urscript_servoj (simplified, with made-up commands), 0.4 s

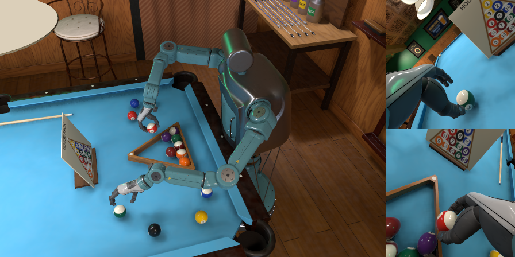R joints 109 27 -106 93 84 -74 83, 532 -102 865, -40 13 -91, 88 -22 -42, 51, tips 15 13 124, 22 80 125, 4 79 125. L joints 69 39 -54 71 35 -46 34, 736 308 852, 30 0 -95, -95 0 -30, 63, tips 15 -8 125, 21 -86 125, 4 -86 125. Torso joints 222. Base. Camera 684 1186 2063, -20 -70 -68, -96 27 1
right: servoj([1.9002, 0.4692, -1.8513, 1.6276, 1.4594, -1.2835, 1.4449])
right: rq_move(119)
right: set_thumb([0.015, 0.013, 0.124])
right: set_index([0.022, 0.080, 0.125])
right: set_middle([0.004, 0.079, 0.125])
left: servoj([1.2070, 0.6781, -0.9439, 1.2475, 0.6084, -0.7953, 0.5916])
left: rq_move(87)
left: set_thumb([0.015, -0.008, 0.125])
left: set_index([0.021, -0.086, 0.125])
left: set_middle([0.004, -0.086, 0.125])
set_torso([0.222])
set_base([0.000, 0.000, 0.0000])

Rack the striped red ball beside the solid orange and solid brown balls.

right: servoj([1.8684, 0.2227, -1.7960, 1.5108, 1.5783, -1.3615, 1.6128])
right: rq_move(158)
right: set_thumb([0.016, 0.027, 0.122])
right: set_index([0.021, 0.070, 0.124])
right: set_middle([0.004, 0.074, 0.124])
left: servoj([1.2003, 0.6740, -0.9453, 1.2370, 0.5980, -0.7802, 0.5942])
left: rq_move(86)
left: set_thumb([0.015, -0.007, 0.125])
